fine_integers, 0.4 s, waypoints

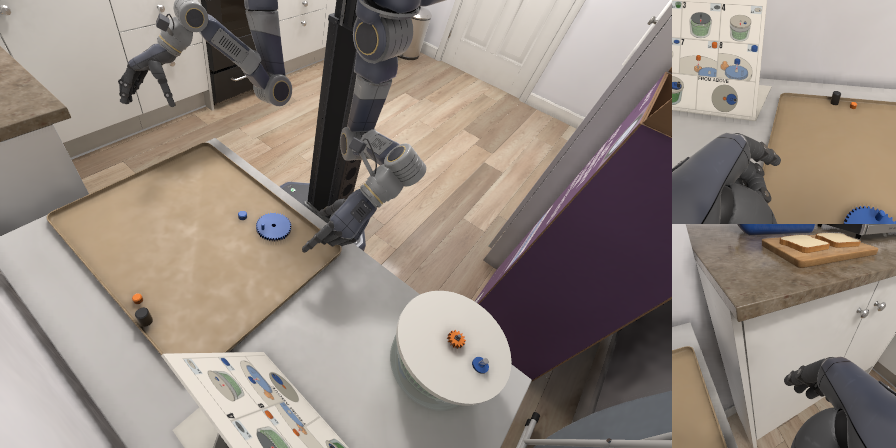R 448 -198 159, 33 38 -86, 67 -74 -7, 96, tips 15 -12 123, 21 106 124, 4 106 125, -13 107 122, -28 104 102. L 379 349 101, 27 -56 -79, -90 -43 0, 68, tips 15 10 124, 15 -103 124, 7 -43 74, -10 -40 66, -22 -40 59. Base. Camera 786 674 726, -55 -37 -75, -68 72 14
44841,-19817,15899,-26282,-9934,-6765,9600,1495,-1204,12306,2111,10565,12424,395,10633,12532,-1254,10669,12163,-2814,10436,10223,37906,34934,10071,22694,-14288,7869,6816,1488,980,12376,1516,-10347,12424,665,-4324,7427,-996,-4038,6601,-2159,-3950,5914,0,0,0

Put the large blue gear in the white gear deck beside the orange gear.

44839,-19855,15889,-26281,-9935,-6765,9600,1492,-1200,12307,2112,10562,12425,393,10631,12533,-1256,10666,12164,-2815,10434,10224,38438,25164,5145,21982,-15229,7529,6785,1494,978,12380,1527,-10307,12496,665,-4326,7438,-1004,-4057,6605,-2136,-3950,5915,2,-4,0
